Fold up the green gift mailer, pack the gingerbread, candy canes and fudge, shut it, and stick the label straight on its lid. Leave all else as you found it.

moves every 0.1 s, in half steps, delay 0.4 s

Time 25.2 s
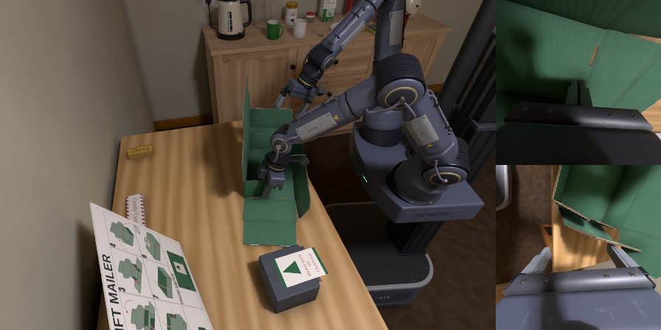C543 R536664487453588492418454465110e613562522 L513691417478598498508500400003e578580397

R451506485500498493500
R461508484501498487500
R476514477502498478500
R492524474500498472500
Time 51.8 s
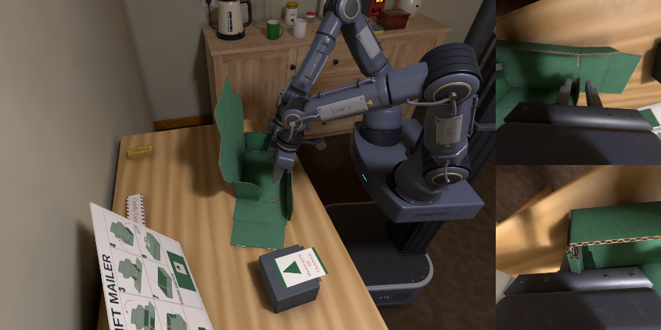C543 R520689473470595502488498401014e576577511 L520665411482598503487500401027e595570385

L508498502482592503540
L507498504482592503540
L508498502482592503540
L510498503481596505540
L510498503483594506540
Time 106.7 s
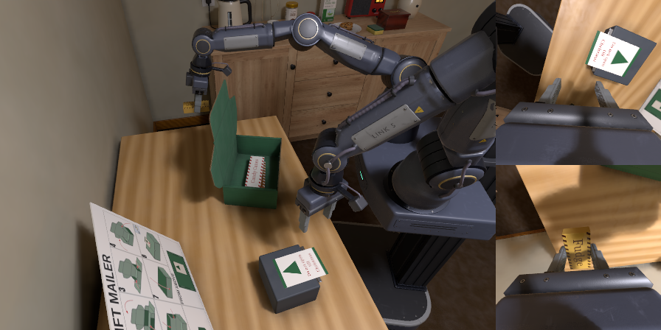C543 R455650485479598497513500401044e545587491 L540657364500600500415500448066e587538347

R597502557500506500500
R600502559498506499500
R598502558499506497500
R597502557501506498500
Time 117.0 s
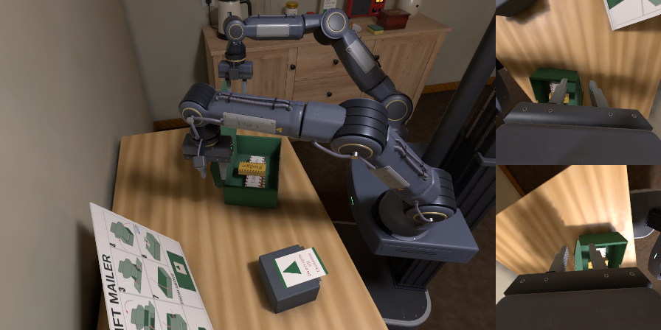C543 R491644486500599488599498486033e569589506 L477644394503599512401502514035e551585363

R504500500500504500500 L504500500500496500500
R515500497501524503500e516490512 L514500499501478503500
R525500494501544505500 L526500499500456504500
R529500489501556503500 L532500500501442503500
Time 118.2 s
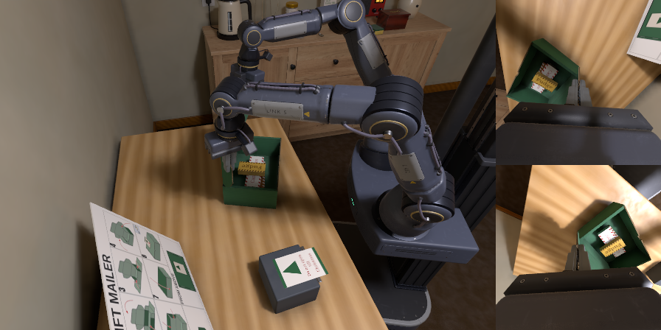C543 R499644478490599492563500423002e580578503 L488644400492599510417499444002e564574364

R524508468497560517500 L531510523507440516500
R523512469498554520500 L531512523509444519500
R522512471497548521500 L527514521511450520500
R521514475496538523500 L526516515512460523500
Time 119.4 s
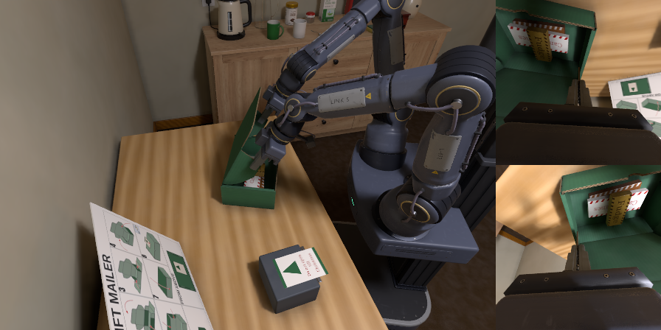C543 R511652465448585509478497403002e601566495 L503652409447585506494503400002e588563365

R512520500506498517500 L511518497499502518500
R510522499505498519500 L511520497501500519500
R509524501507498520500 L509522496501500522500
R509524501507498520500 L506522497500502523500
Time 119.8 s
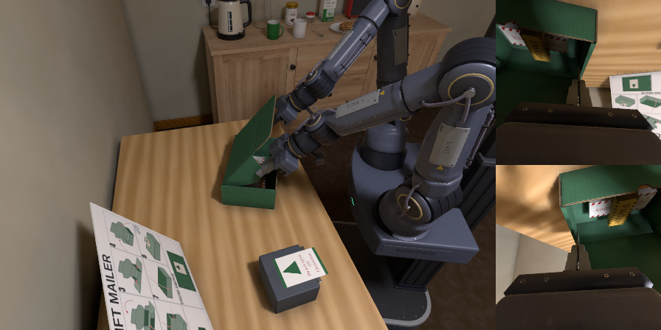C543 R515658464431571511480496402002e604564491 L507658408430571509492504400002e594561371

R509528501507498523500 L506524497499504525500
R510524499506498522522e449514472 L507522500501504522522
R508512498e470508480 L508510502e470510512
R506502497e492502493 L508500502501500503500e490504494
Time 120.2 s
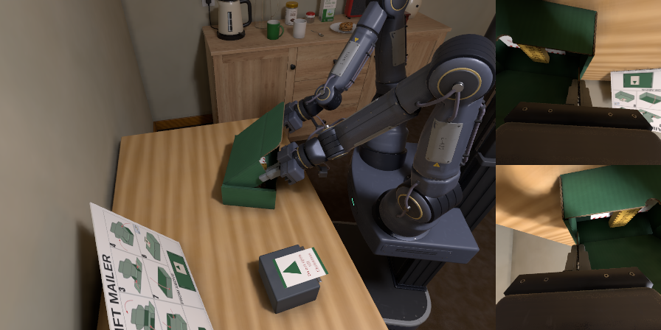C543 R517662464420559512483497402002e599565489 L509662408419558510490503401002e589563374

R508496498 L509494501e500500484
R515486497500500496500 L515484497498500496500e522494471
R534464497500502488500 L533464487495498488500
R549450496500502479500 L545452482493498480500
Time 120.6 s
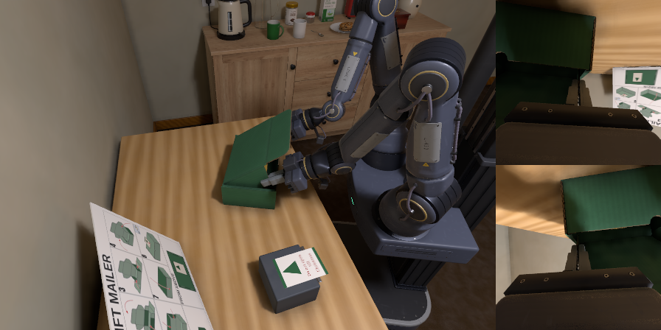C543 R518665464414550513483497401002e592567485 L510665407414550512488503401002e582565376

R541460497503502472500 L535468479491498472500
R525478501502504464500 L517490480487496467500
R515488502503504463500 L504500481485496466500
R517486503503504460500 L503500479486496461500
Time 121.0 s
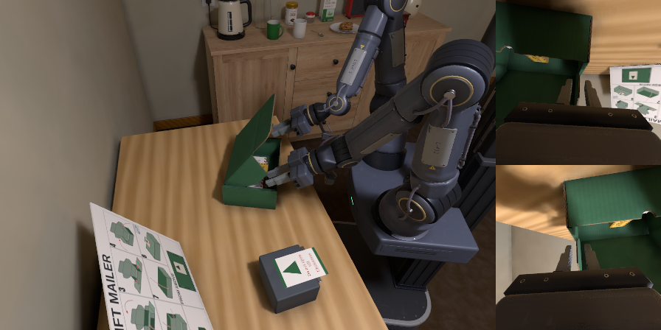C543 R523660464418555514483498402024e600564487 L515660406417555510489501401024e588563370

R520486505504506454500 L504502474484494456500e487504495
R524488507504506449500 L503504472480494451500e470504508
R523486509503504444540 L502504469478498447540
R518484513498504441540 L499498469478506443540
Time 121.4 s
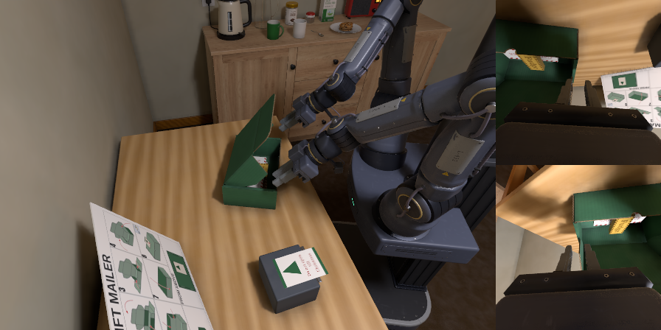C543 R529655464434574517481505402024e613563493 L518658402432574502491494401024e598562359

R509482517480500451540 L494492471484522449540
R500480521453494470540 L488484472493546461540
R491476527434492489536 L487476474503564472540
R483472529428494497500 L483470478506572474540
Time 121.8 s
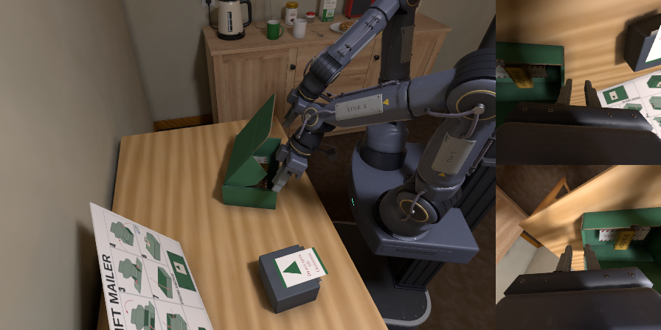C543 R533652466467592520481515403024e611563494 L518658395463592488490483402024e593563360

R478472529428494497500 L479468481505572475530
R477472528425492498500 L476466481504572477500
R480472523427496494500 L476464486503572483500
R482472515434504487500 L477464489501572491500
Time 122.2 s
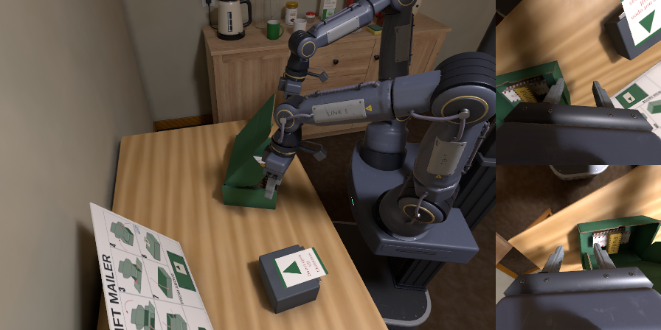C543 R531647471486596478486476404064e612565500 L515653389488599495446489417070e586565359

R483470506439512473500 L477462491499574497500
R484468500443518462500 L475458492500576500500
R485468494448522453500 L481464493500562500500
R487468487450522450500 L491482495500532500500
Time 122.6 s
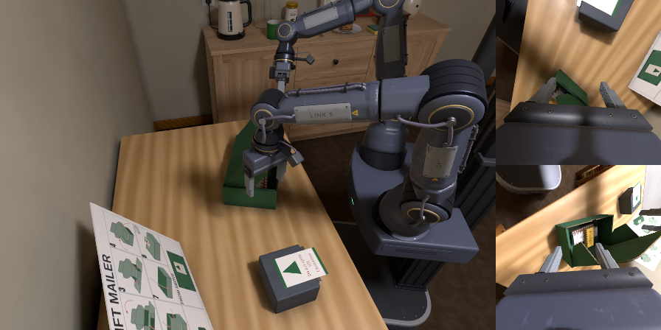C543 R526641477491573432484432429065e604569506 L509646386500600500410500456086e580567359

R488470486448522451500
R488472486449522452500
R489470487450522450500
R489470484449524449500
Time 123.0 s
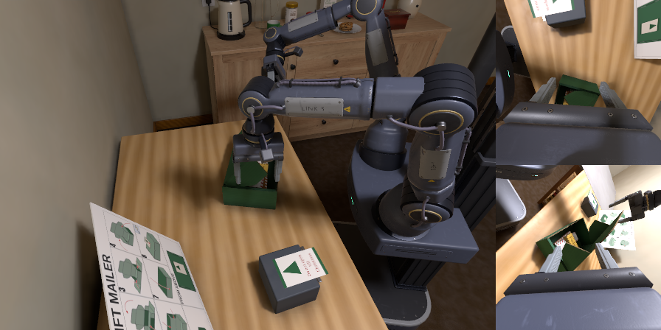C543 R523635477496547412456420460065e595574510 L505639385500600500400500496086e578568358

R490476489458520461500
R496486495477510480500
R501496498
hold
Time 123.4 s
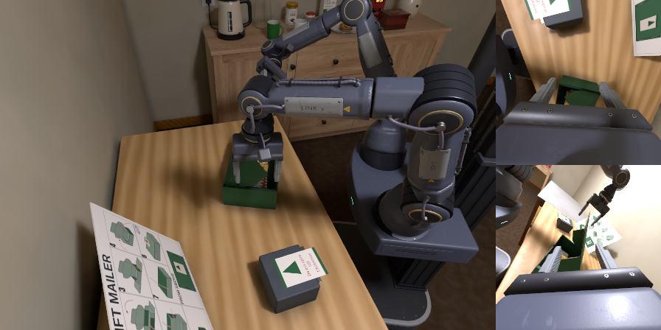C543 R520629474491513401425434498065e589579514 L505639385500600500400500497086e578568358

hold
hold
hold
hold
hold
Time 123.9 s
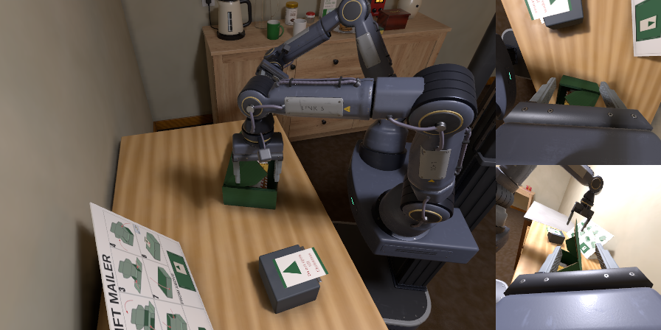C543 R518627473486500401417446512065e588580515 L505639385500600500400500497086e578568358

R493496461501500498489
R486494425499500497467
R488496414
R490498429501500498460
R496498460501500498460
R499498486500500500463 L503498499
hold
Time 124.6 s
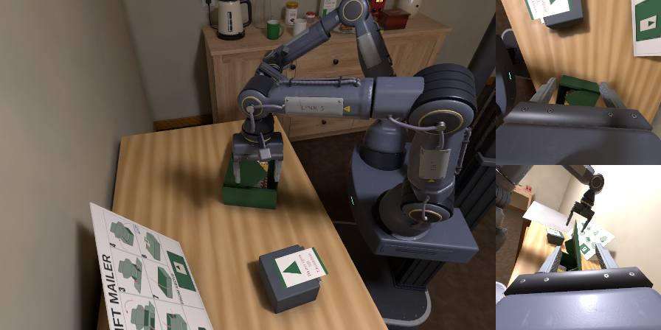C543 R517626465486500401416447512065e587579513 L505639385500600500400500497086e578568358

hold
hold
R505502499501500505500
R516512493507500536500
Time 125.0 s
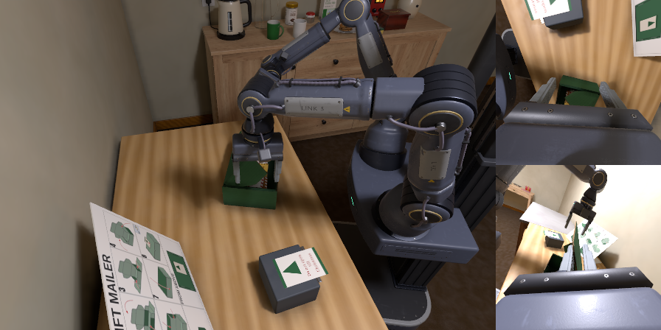C543 R515626456486500401416447512008e586578511 L505639384500600500400500497086e578568358

R529524487511500572500
R535538488514500591500
R536544493517500598500
R534554494517500605500
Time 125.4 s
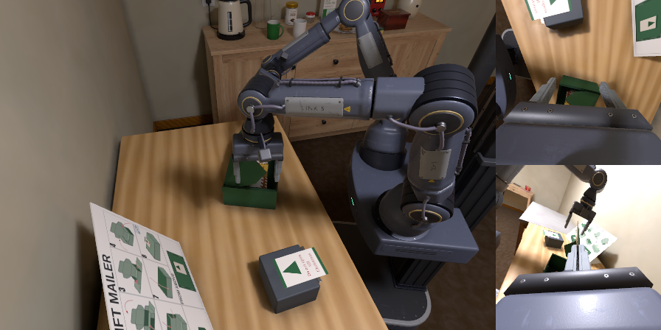C543 R515626456486500401417446512002e586578511 L505639384500600500400500497086e578568358

R529560494517500605500
R521562496517500605500
R513558498516500602500
R504556500515500597500
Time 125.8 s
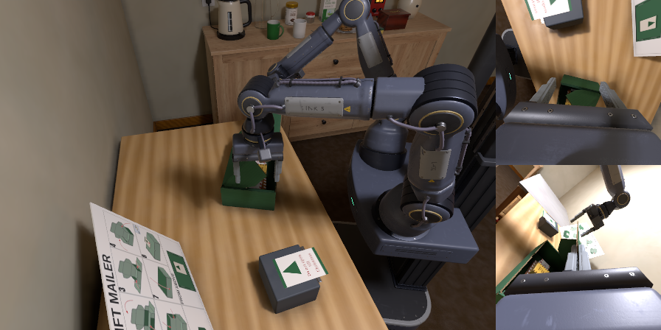C543 R523635453485500401471405504002e587580515 L505639384500600500400500497086e578568358

R497550501515498590500
R492538502513500580500
R492526502510500562510
R500494500500500500509
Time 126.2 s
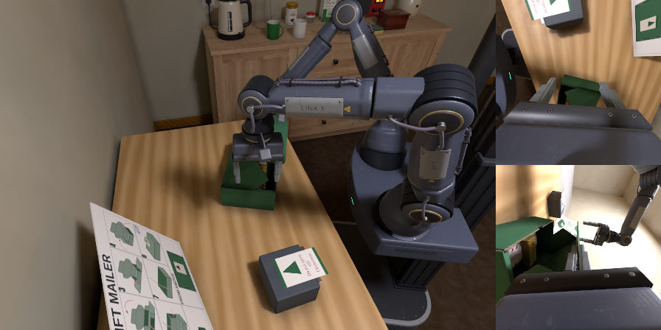C543 R526648453485500401544410494002e582587520 L505639384500600500400500497086e578568358

R507460500492500435536
R505436499486500401500
R497432501486500394539
R490438506486500401500e522464471
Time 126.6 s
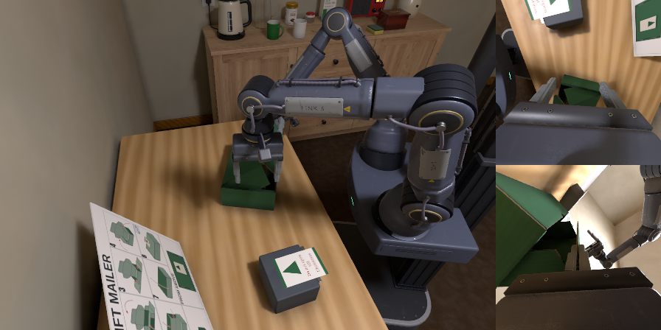C543 R525655453486500401580441489002e578592523 L505639384500600500400500497086e578568358

R490446517486500417500e518474478 L501496505500502500500
R499466553492500451500 L501480538500512496500
R504492588497500482463 L501462573499520490500
R480516597 L503458594500522488500
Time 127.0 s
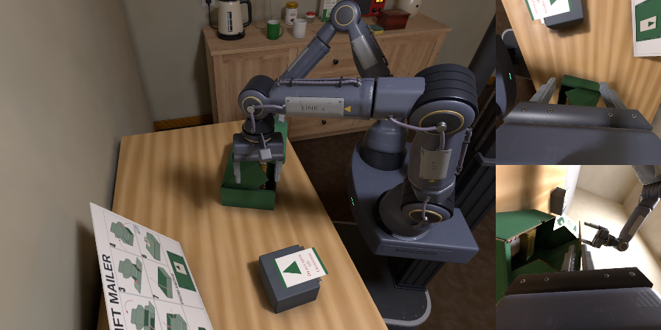C543 R525644453486501401530405495011e584584518 L505639384500600500400500497086e578568358

R450532585 L505466598499520490500
R429540570 L510478598499512495500
R422542558500500504500 L515488601
R425540544507496516500 L517496601
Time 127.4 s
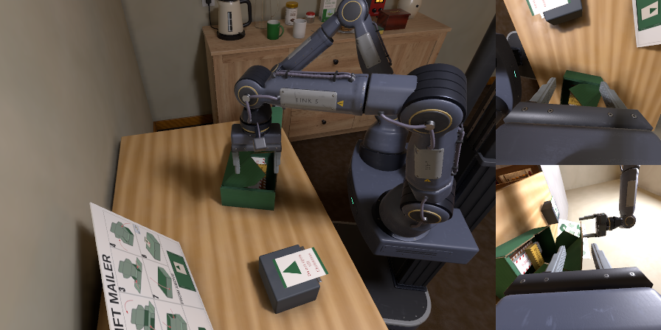C543 R523638467486501401490400501049e586584519 L505634395505600499400505507086e572570364

R436536530515490530500 L517500598
R448532514523484548500 L517500598
R458528501529478561500 L517498601
R467524492532476568500 L517498601
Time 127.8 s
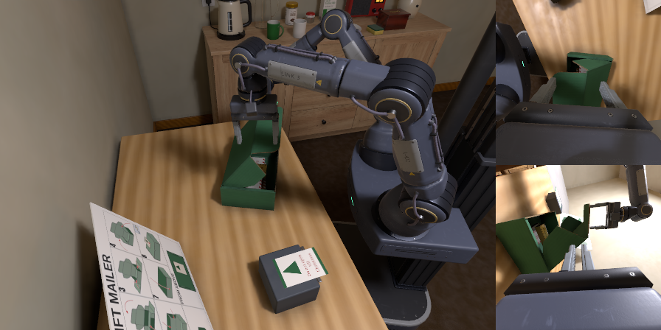C543 R510645480486500401491400501003e576595523 L506630414508600498401509514086e568571372

R471522490532476568500 L517500593
R472522488532476568500 L512500558
R472522488534476569500e481496473 L505500519
R474522489533478566500e486488473
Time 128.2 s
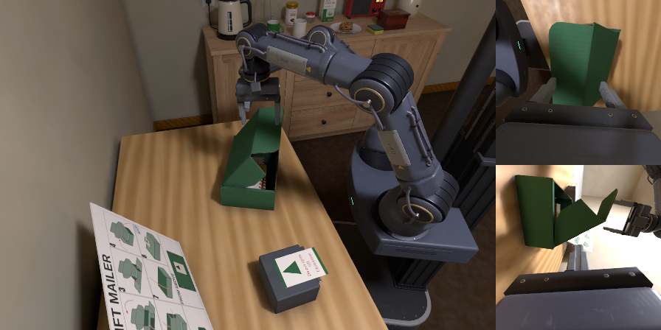C543 R498653485496513401524404487000e566607523 L509630436508600498401509514086e564575385

R474522489533476566500
R472524488533476566500
R472526481531478565500
R475536464526482555500
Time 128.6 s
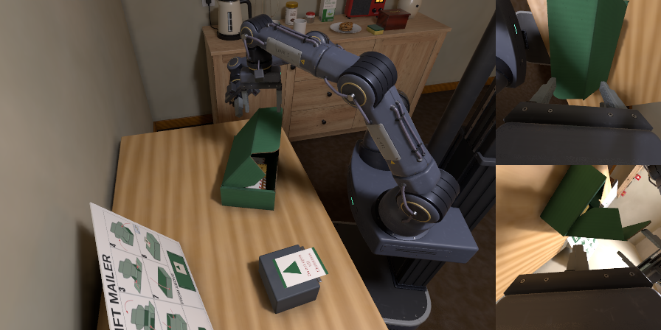C543 R491658483502536407570433476000e561608518 L511630449508600498401508514086e562578394

R478546447519486539500
R480556428511492520500
R486556422
R492534447
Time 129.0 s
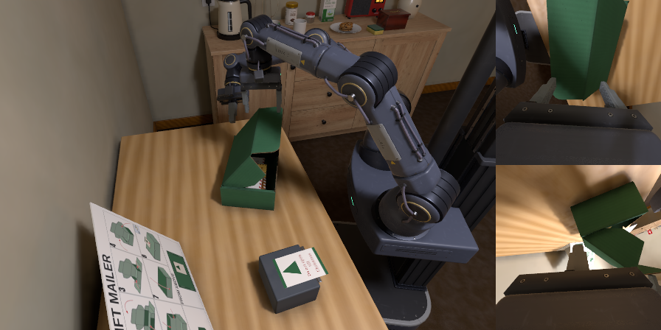C543 R484665480493558419597486481000e561603512 L511630449508600498401508514086e562578394

R499510481
hold
L503498499
hold
